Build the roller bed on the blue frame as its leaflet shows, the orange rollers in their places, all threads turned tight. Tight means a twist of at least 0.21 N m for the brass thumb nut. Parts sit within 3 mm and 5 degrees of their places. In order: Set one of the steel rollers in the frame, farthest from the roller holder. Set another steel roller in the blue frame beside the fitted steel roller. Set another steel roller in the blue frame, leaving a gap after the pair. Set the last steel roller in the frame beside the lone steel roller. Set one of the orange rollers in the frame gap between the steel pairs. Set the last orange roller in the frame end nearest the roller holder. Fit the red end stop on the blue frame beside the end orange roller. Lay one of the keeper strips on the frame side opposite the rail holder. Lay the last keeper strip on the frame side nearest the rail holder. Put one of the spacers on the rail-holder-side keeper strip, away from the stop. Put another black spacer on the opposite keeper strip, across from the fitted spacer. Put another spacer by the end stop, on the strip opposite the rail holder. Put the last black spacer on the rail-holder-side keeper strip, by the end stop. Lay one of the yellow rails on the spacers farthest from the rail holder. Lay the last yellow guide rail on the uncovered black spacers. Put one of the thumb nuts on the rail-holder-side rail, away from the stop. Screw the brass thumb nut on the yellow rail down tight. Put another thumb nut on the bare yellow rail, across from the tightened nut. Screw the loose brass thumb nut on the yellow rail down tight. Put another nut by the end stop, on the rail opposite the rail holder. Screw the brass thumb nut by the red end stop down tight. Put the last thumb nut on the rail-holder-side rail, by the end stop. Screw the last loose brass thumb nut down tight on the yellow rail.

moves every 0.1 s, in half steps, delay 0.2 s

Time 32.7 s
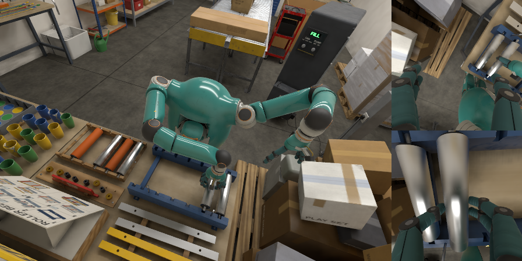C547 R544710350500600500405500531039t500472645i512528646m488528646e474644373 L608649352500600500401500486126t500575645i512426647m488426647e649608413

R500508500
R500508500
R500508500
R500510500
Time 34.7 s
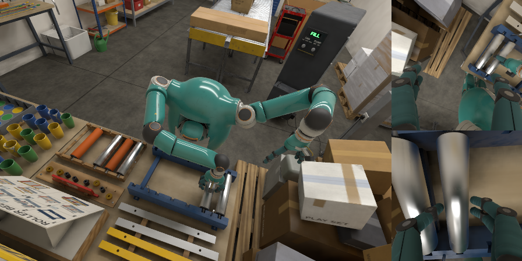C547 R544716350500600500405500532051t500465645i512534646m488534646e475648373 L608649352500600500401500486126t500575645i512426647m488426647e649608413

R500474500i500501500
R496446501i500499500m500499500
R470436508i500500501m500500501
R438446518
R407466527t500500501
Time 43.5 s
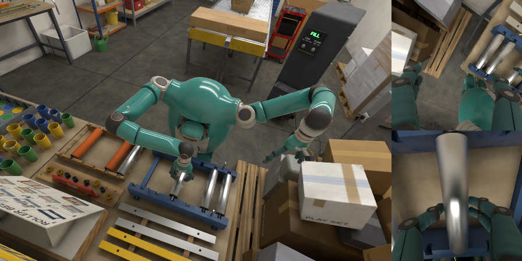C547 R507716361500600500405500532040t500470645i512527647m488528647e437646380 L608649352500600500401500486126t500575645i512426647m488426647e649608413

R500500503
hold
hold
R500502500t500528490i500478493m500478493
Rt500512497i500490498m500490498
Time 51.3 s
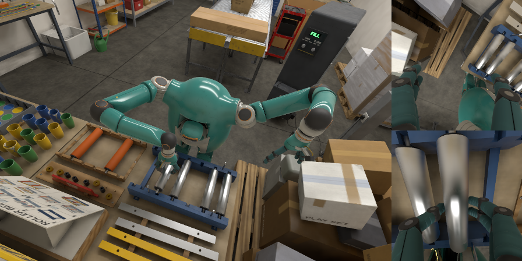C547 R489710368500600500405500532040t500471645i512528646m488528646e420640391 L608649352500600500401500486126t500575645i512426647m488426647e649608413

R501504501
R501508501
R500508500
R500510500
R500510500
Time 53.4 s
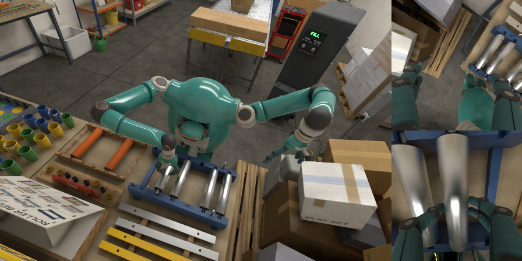C547 R489712368500600500405500532040t500471645i512528647m488528647e420642391 L608649352500600500401500486126t500575645i512426647m488426647e649608413

R501500499500498500500
R501504499
R500508497
R499508499501500499500
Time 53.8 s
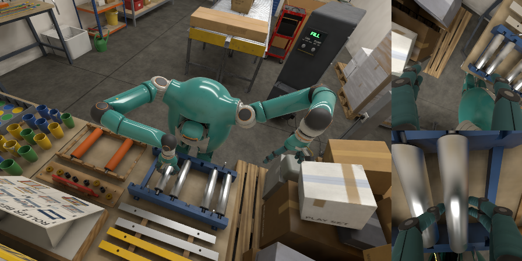C547 R490713367500600500405500531040t500471645i512528647m488528647e420642390 L608649352500600500401500486126t500575645i512426647m488426647e649608413

R500508500
R500508500
R500508500
R500508500
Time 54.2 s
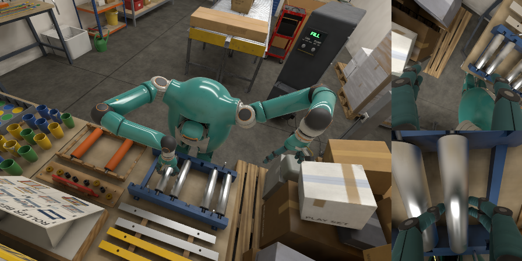C547 R490715367501600500405500531040t500471645i512528647m488528647e420644390 L608649352500600500401500486126t500575645i512426647m488426647e649608413

hold
hold
R500498500
hold
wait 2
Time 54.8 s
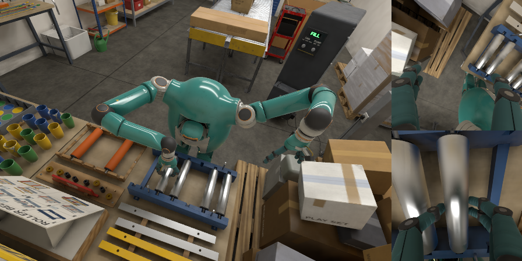C547 R489716367500600500405500531040t500471645i512528647m488528647e420644390 L608649352500600500401500486126t500575645i512426647m488426647e649608413

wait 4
Rt500529489i500476492m500476492
R500500500t500515496i500488497m500488497
Rt500499500i500500501m500500501
Rt500498500i500502500m500502500
Rt500497500i500503500m500503500
Rt500497500i500503499m500503499
Rt500496500i500505499m500505499
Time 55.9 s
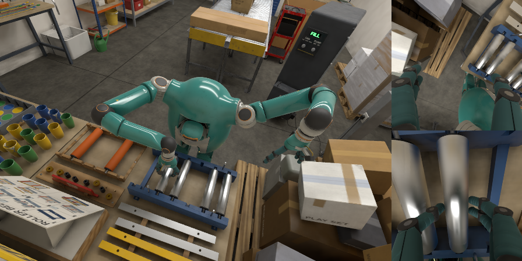C547 R489716367501600500405500531045t500468645i512530647m488530647e420644390 L608649352500600500401500486126t500575645i512426647m488426647e649608413

Ri500504500m500504500
hold
Rm500501500
Rt500500501
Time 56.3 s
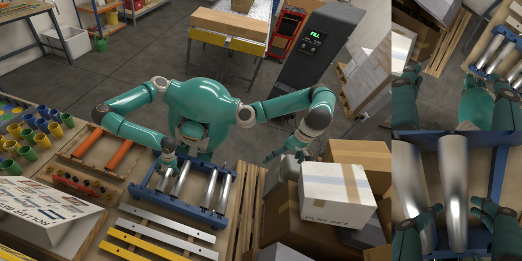C547 R489716367501600500405500531053t500464645i512535647m488535647e420644390 L608649352500600500401500486126t500575645i512426647m488426647e649608413

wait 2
R500474500
R496450501t500501500i500499500
R468442510m500499500
R432452521
R400470528
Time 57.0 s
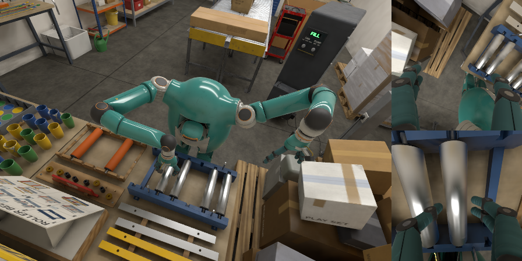C547 R489709368501600500405501531053t500465646i512535647m488535646e418640393 L609649352500600500401500486126t500575645i512426647m488426647e649608413

R380488534
R375498537e424488616
R375500537e437484623
R375500537
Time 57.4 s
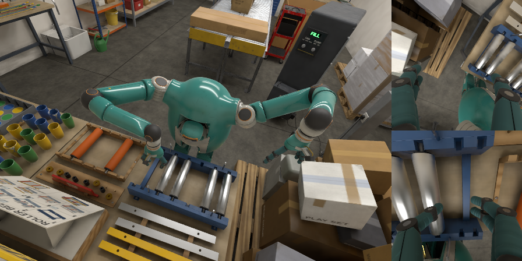C547 R466704374500600500405501531052t500465646i512534647m488534646e401636414 L608649352500600500401500486126t500575645i512426647m488426647e649608413

R375500537
R375500534
R375500534
R376500536500500500500
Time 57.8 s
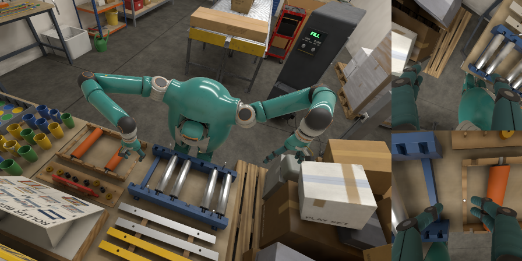C547 R439704382500600500405500531052t500465646i512534647m488534646e391634441 L608649352500600500401500486126t500575645i512426647m488426647e649608413

R376500536
R375500534
R375500534
R373500536
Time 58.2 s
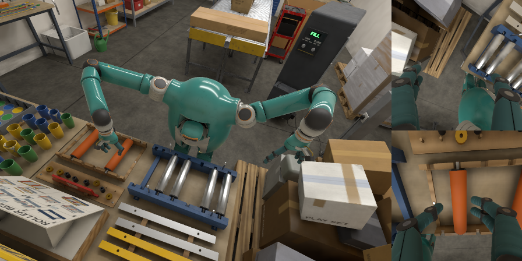C547 R412704389500600500405500531052t500465646i512534647m488534646e391631461 L608649352500600500401500486126t500575645i512426647m488426647e649608413

R375500537
R380500534
R389500531
R417504522
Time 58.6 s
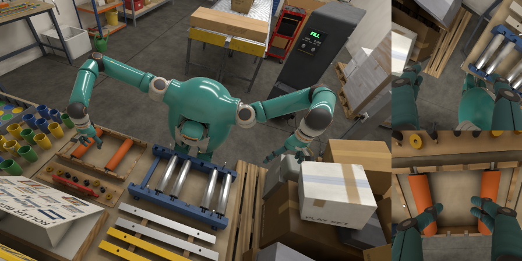C547 R385704397500600500405500531052t500465646i512534647m488534646e393629469 L608649352500600500401500486126t500575645i512426647m488426647e649608413

R448508516
R477508506
hold
R500500500
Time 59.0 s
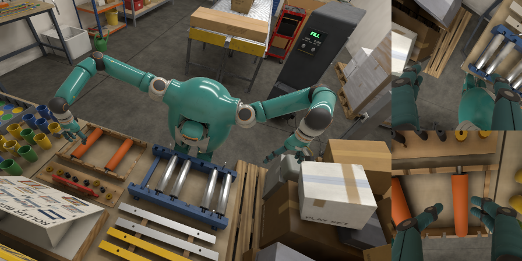C547 R369705401500600500405500531052t500465646i512534647m488534646e393630470 L608649352500600500401500486126t500575645i512426647m488426647e649608413

hold
hold
hold
R506514517500502500500
R510530535
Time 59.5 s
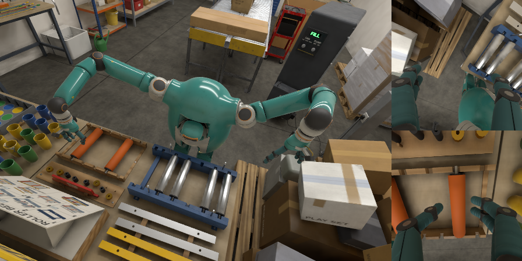C547 R369705401499600500405499531052t500465646i512534647m488534646e393630470 L608649352500600500401500486126t500575645i512426647m488426647e649608413

R512542551
R514550555499500499500
R510554538
R506552517t500505500i500495500m500496500
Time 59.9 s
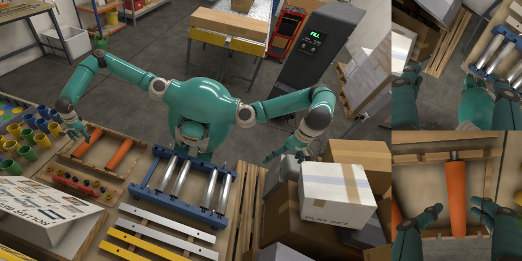C547 R372713411500600500405500531052t500465646i512534647m488534646e395627476 L608649352500600500401500486126t500575645i512426647m488426647e649608413

R501544504m500490500
R499532501t500505500i500495500m500495500
R499516499t500506500i500495500m500495500
Rt500501500i500494500m500501500
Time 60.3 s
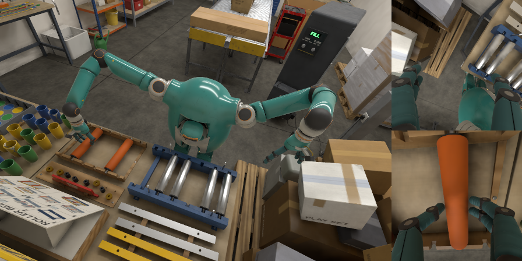C547 R372722413500600500405500531043t500469646i512530647m488529647e394629475 L608649352500600500401500486126t500575645i512426647m488426647e649608413

Rt500506498i500496499m500495499
Rt500519494i500486496m500486496
R500498500t500530489i500478493m500477493
R500474500t500533487i500475492m500474492
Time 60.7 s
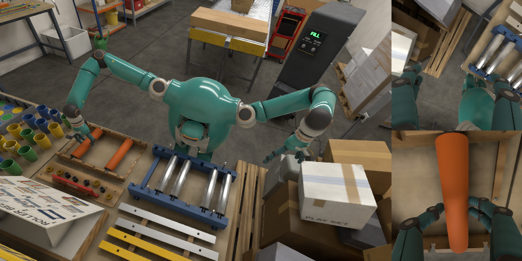C547 R372723413500600500405500531042t500470645i512528647m488529646e394629475 L608649352500600500401500486126t500575645i512426647m488426647e649608413

R500442500
R500408497
R507390496i500475491
R522390486m500474491
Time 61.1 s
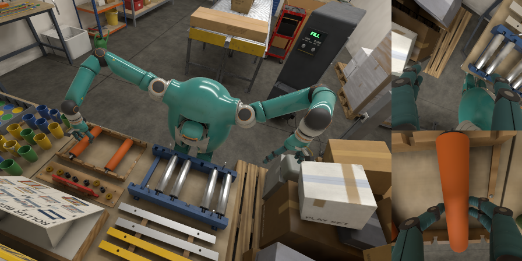C547 R372712413500600500405500531040t500471645i512528647m488528646e396626478 L608649352500600500401500486126t500575645i512426647m488426647e649608413

R543402472
R571430455
R595456442
R609480433
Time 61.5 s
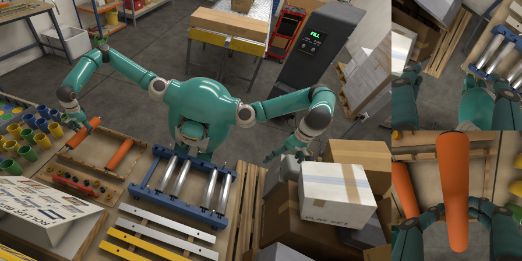C547 R381693407500600500405500532040t500471645i512528646m488528646e398624479 L608649352500600500401500486126t500575645i512426647m488426647e649607413

R614492429
R615498428501500499500
R616498429e479528401
R618496433500500500500
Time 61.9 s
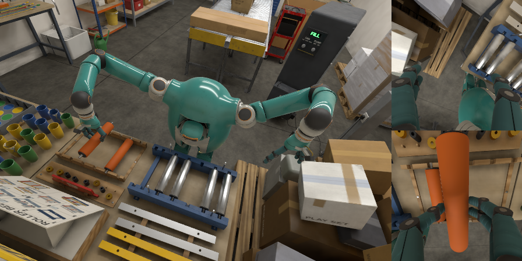C547 R405691393500600500405500531040t500471645i512528646m488528646e392629466 L608649352500600500401500486126t500575645i512426647m488426647e649608413

R619494437
R621496442
R622498446
R624498450500500500500e529514375
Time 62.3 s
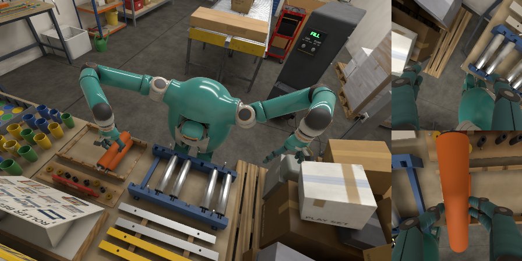C547 R431690379500600500405500531040t500471645i512528646m488528646e391634442 L608649352500600500401500486126t500575645i512426647m488426647e649608413

R627498453e543506375
R628496457e555504378
R630496461e566504383
R630498467e578504389
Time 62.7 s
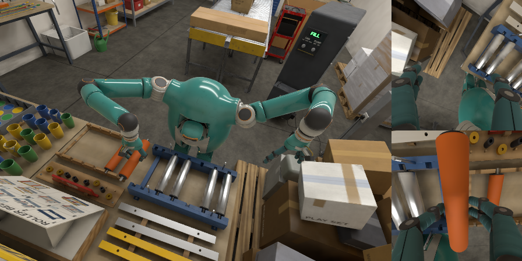C547 R458690369500600500405500531040t500471645i512528646m488528646e400637415 L608649352500600500401500486126t500575645i512426647m488426647e649607413

R630496470e586498400
R631500474500500500500e595496408
R633498475e605494415
R631496474e611494426
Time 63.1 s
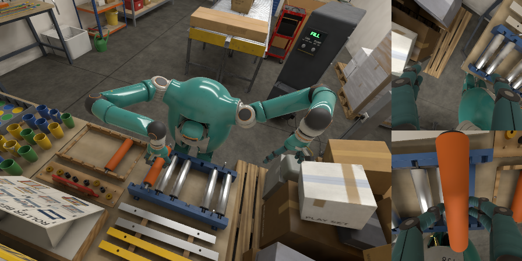C547 R486691363500600501405500532040t500471645i512528646m488528646e419637392 L608649352500600500401500486126t500575645i512426647m488426647e649607413

R630502475e614498437
R620514477e608502452
R606532480497500500500
R576558485
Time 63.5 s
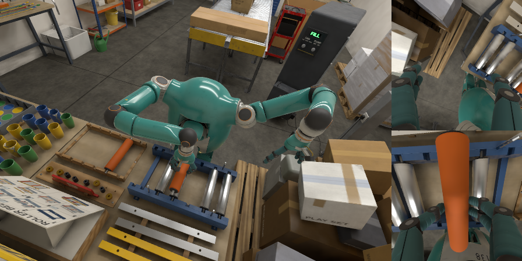C547 R514692357500600501405499532040t500471645i512528646m488528646e443637379 L608649352500600500401500486126t500575645i512426647m488426647e649607413

R548574491499500499500
R520572494
R504554499
R500528500
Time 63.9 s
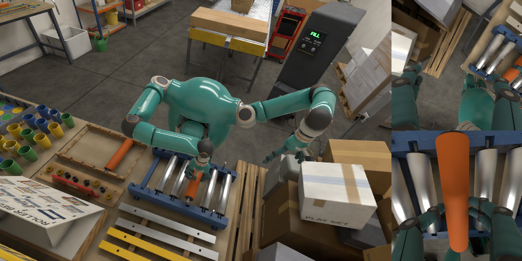C547 R526706355500600501405499532040t500471645i512528646m488528646e455644375 L608650352500600500401500486126t500575645i512426647m488426647e649607413

hold
hold
hold
hold
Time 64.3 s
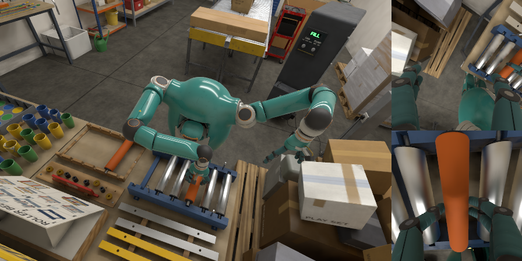C547 R526710355500600500405500532040t500471645i512528646m488528646e455646375 L608649352500600500401500486126t500575645i512426647m488426647e649607413

R501498501
R501502504
R501506504
R501508501
R500510500
R500510500
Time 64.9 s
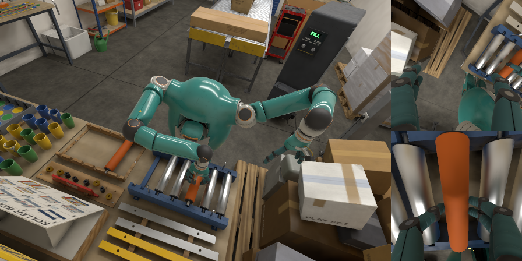C547 R526712356500600500405500532040t500471645i512528646m488528646e455647375 L608649352500600500401500486126t500575645i512426647m488426647e649607413

R500508500
R500506500
R500508500
R500510500
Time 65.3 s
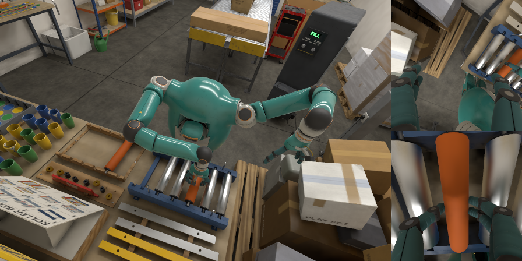C547 R526714356500600500405500532040t500471645i512528646m488528646e455649375 L608649352500600500401500486126t500575645i512426647m488426647e649607413

R500508500
R500504500
hold
hold
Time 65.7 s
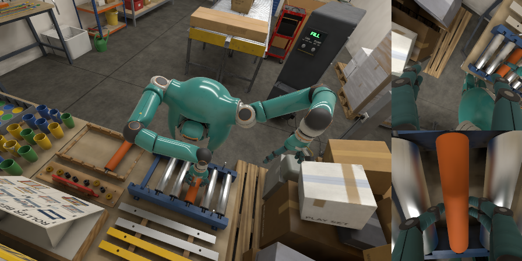C547 R526716356500600500405500532040t500471645i512528646m488528646e455650375 L608649352500600500401500486126t500575645i512426647m488426647e649607413

R501502501t500527490i500478493m500477493
Rt500512497i500491498m500490498
Rt500499500i500501500m500501500
Rt500498500i500502500m500502500
Rt500497500i500503500m500503500
R500502500t500496500i500503500m500503500
Rt500495500i500504500m500504500
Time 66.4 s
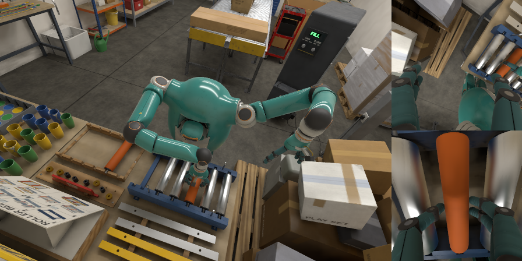C547 R526716356500600500405500532045t500468645i512531647m488531647e455650375 L608650352500600500401500486126t500575645i512426647m488426647e649607413

Rt500497500
hold
Rm500501500
hold
hold
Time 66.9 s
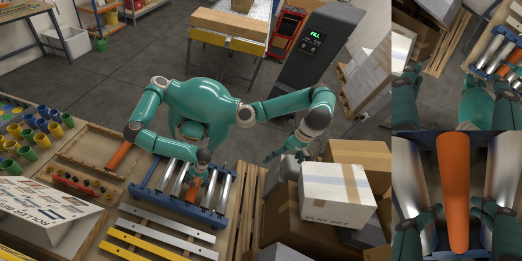C547 R526717356500600500405500532053t500465645i512534647m488534647e455650375 L608649352500600500401500486126t500575645i512426647m488426647e649607413

R500472500
R494444503t500501500i500499500m500499500
R468434510
R434446519
R401468527
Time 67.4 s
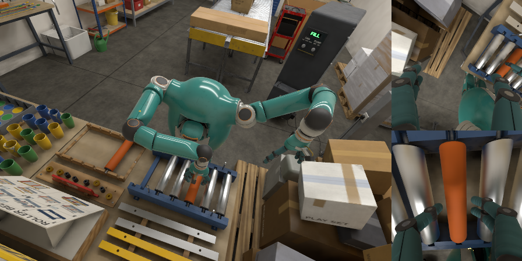C547 R523707357500600500405500532052t500465645i512534647m488534647e452645375 L609649352500600500401500486126t500575645i512426647m488426647e649607413

R380488534
R369498537
R372500537
R372500537
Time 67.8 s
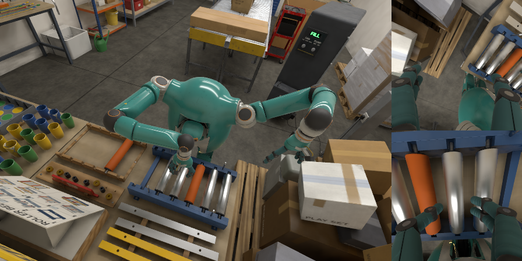C547 R499703363500600500405500532051t500465645i512534647m488534647e429643385 L608649352500600500401500486126t500575645i512426647m488426647e649607413

R372500537503498500500
R372500537
R373500536e417486614
R372500537500500500500e430478624
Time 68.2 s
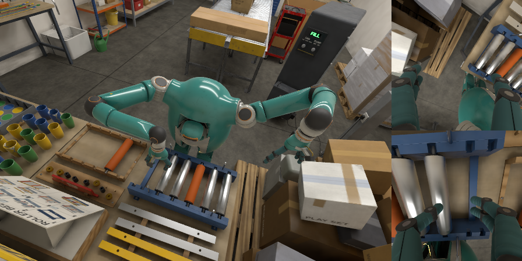C547 R472703371500600500405500531051t500465645i512534647m488534647e406642405 L608649352500600500401500486126t500575645i512426647m488426647e649607413

R372500537
R372500537
R373500536
R375500534
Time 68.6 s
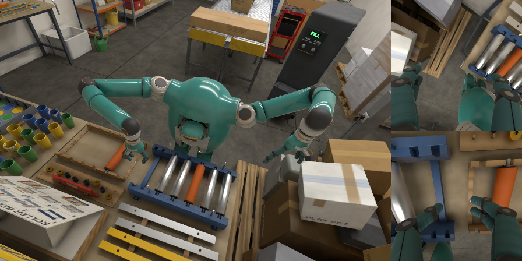C547 R444703379500600500405500531051t500465645i512534647m488534647e393638432 L608649352500600500401500486126t500575645i512426647m488426647e649607413

R386500531500500500500
R413506524
R446510515
R476506507
